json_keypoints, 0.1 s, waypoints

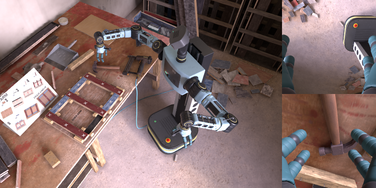R 427 -569 925, 1 0 -100, 68 73 0, 64, tips 18 -40 131, 19 40 131, -19 40 131, -19 -40 131. L 307 421 1044, 0 0 -100, 0 -100 0, 112, tips 19 66 131, 19 -66 131, -19 -66 131, -19 66 131. Base. Camera 828 868 2382, -28 -52 -81, -87 48 -1
{"right": {"points": [426.4, -568.8, 1044.6, 398.3, -599.3, 924.4, 455.9, -538.0, 924.8], "thumb": [18.4, -40.5, 131.3], "index": [18.6, 39.9, 131.0], "middle": [-18.6, 40.1, 131.1], "ring": [-18.6, -40.2, 130.7]}, "left": {"points": [306.9, 420.4, 1163.9, 306.9, 354.7, 1043.8, 307.0, 486.4, 1043.9], "thumb": [18.6, 66.0, 131.1], "index": [18.6, -66.1, 131.0], "middle": [-18.6, -66.1, 131.0], "ring": [-18.6, 66.0, 131.1]}, "base": [0.0, 0.0, 0.000]}

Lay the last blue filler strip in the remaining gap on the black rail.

{"right": {"points": [429.0, -568.0, 1044.1, 400.8, -598.9, 924.1, 457.6, -537.5, 924.1], "thumb": [18.4, -40.7, 131.3], "index": [18.6, 41.8, 131.0], "middle": [-18.6, 40.6, 131.1], "ring": [-18.6, -40.4, 130.7]}, "left": {"points": [309.2, 421.3, 1163.0, 309.0, 355.3, 1043.1, 309.1, 487.0, 1043.0]}, "base": [-11.1, -2.0, -0.022]}
